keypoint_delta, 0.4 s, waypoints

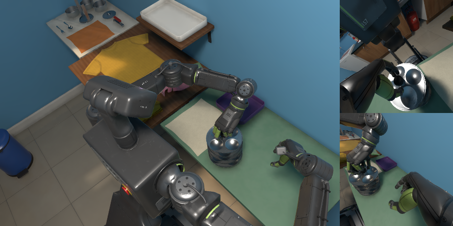R 205 955 518, -47 86 18, 36 0 93, 23, tips 15 20 124, 15 74 126, 6 43 74, -10 40 66, -21 39 59. L 44 1000 673, -1 100 2, 77 0 63, 38, tips 15 -20 124, 24 -74 125, 7 -73 125, -10 -42 57, -22 -41 53. Base. Camera 1182, -14 77 62, 98 18 0

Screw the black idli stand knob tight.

R499500501502501504499501495t500500500i500500500m500500499r500500500l500501499 L498501501451500523545501472t500503500i500499500m500498500r500501505l500501505 B500500500
